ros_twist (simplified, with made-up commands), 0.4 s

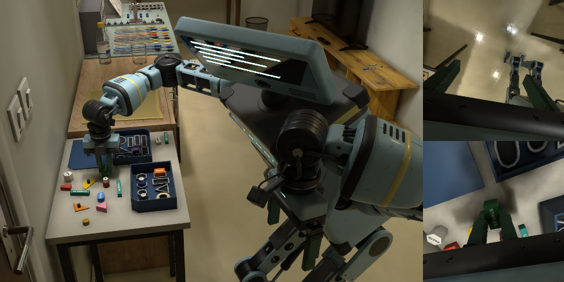R 524 -408 809, 0 0 -100, -95 32 0, 21. L 297 361 1096, 0 0 -100, 0 -100 0, 110. Base. Camera 636 839 1641, -32 -80 -52, -93 37 0

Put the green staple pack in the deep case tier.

right_twist: {linear: {x: -0.011, y: 0.006, z: 0.133}, angular: {x: -0.02, y: 0.00, z: 0.11}}
right_gripper: {position: 0.000}
left_twist: {linear: {x: 0.000, y: 0.000, z: 0.000}, angular: {x: 0.00, y: 0.00, z: 0.00}}
left_gripper: {position: 0.110}
cmd_vel: {linear: {x: 0.000, y: 0.000}, angular: {z: 0.000}}
